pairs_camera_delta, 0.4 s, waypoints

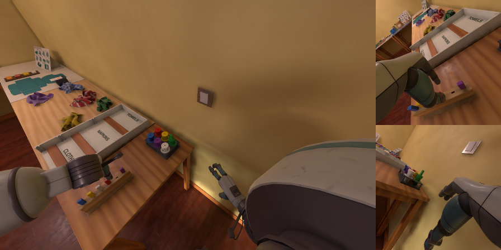R 151 295 655, -21 21 95, -30 -95 14, 119, tips 21 -14 152, 30 130 154, 6 130 154. L -394 238 610, 1 71 70, 79 43 -44, 14, tips 21 -34 153, 23 -82 155, 9 -54 93. Camera 743, 0 -71 -70

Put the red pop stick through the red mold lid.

R: position x=+0 y=+0 z=+0 rotation rx=+0.0 ry=+0.1 rz=+0.0 thumb thumb_x=+0 thumb_y=+0 thumb_z=+0 index index_x=+0 index_y=+0 index_z=+0 middle middle_x=+0 middle_y=+0 middle_z=+0 | L: position x=-16 y=+13 z=-8 rotation rx=-0.5 ry=-3.6 rz=-2.8 grip=-1 thumb thumb_x=+0 thumb_y=+0 thumb_z=+0 index index_x=+0 index_y=+0 index_z=+0 middle middle_x=+0 middle_y=+0 middle_z=+0
